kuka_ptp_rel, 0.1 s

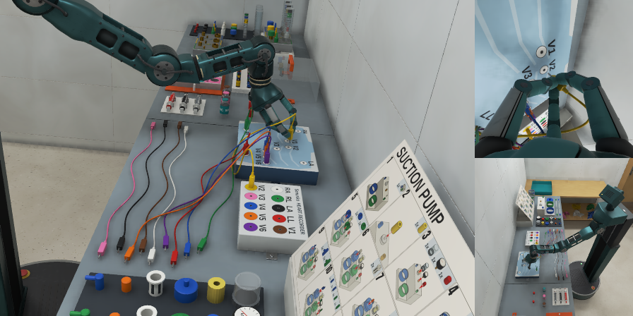R joints 0 52 55 4 -101 49, 718 -57 88, 51 -42 -75, 44 -62 65, 1, tips 0 -1 149, 10 6 150, -12 7 151. Torso joints 628. Base. Camera 242 -1289 705, 23 85 -48, 97 -22 9

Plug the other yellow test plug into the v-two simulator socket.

PTP_REL {A1 -0.28, A2 0.80, A3 -1.80, A4 -0.36, A5 0.39, A6 0.65}
GRIP(8.7)
SET_index({index_x 0.0, index_y 0.0, index_z -1.0})
SET_middle({middle_x 0.0, middle_y 0.0, middle_z -1.0})
